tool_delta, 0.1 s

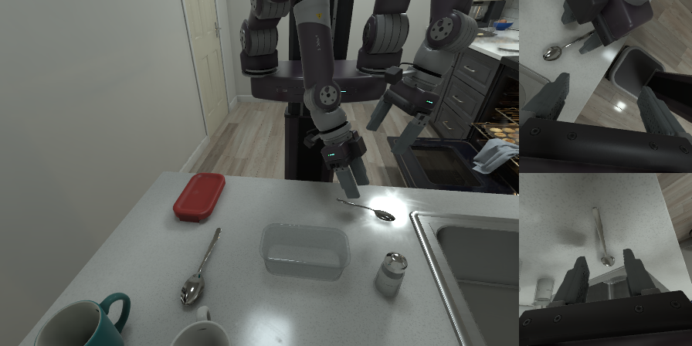R 209 390 480, 38 87 -30, 62 0 78, 48. L 280 298 548, -32 95 0, -21 -8 97, 94. Camera 450, -3 58 82, 100 5 0

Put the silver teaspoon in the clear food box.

R498500524501500500478 L500500500
